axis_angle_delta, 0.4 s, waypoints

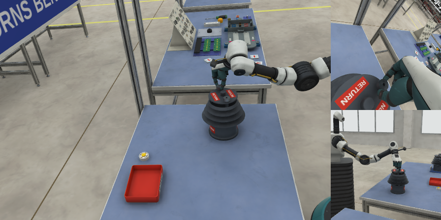R 530 -564 226, 0 0 -100, 0 -100 0, 10, tips 16 29 124, 15 65 125, 6 44 68, -10 40 61, -21 40 55. Base. Camera 1222 419 923, -32 -77 -56, -88 46 -12

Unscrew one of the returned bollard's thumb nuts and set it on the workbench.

position: 0.0 0.0 0.1; rotation: 0.00 0.00 1.00 49.0; gripper: 0.0; thumb: 0.1 1.4 -0.3; index: 0.2 -1.3 -0.5; middle: 0.0 0.0 -0.4; ring: 0.0 0.1 -0.4; little: 0.0 0.1 -0.3
base: 0.0 0.0 0.0
